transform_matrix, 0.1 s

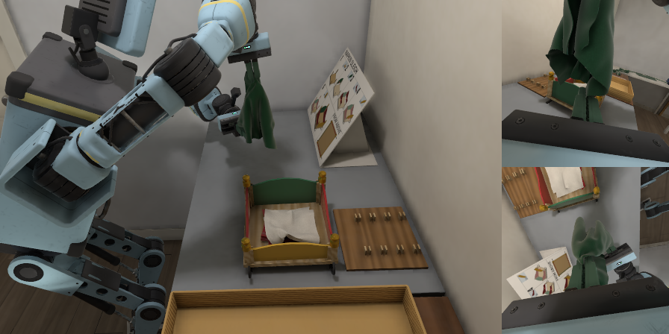R 530 -9 1114, 13 -3 -99, -97 22 -13, 2. L 500 7 948, 20 -98 0, -98 -20 0, 2. Base. Camera 351 -964 1527, 12 81 -58, 98 -20 -7
right matrix: -0.222 -0.966 0.132 0.530 -0.975 0.220 -0.027 -0.009 -0.003 -0.135 -0.991 1.114; gripper: 0.002
left matrix: 0.000 -0.980 0.200 0.500 0.003 -0.200 -0.980 0.007 1.000 0.000 0.003 0.948; gripper: 0.002
base: 0.000 0.000 0.000

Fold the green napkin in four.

right matrix: -0.222 -0.966 0.132 0.530 -0.975 0.220 -0.027 -0.011 -0.003 -0.134 -0.991 1.114; gripper: 0.005
left matrix: 0.014 -0.987 0.162 0.504 -0.101 -0.162 -0.982 0.031 0.995 -0.002 -0.102 0.959; gripper: 0.000
